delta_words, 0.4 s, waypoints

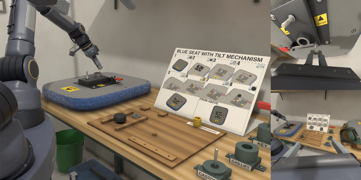R -62 -25 376, 43 41 80, 89 -5 -45, 110. L -197 245 1327, 46 86 22, -43 0 90, 17. Base. Camera 391, 0 28 96, 100 0 0

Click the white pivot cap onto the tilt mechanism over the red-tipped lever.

L right 2 near 1 close 17
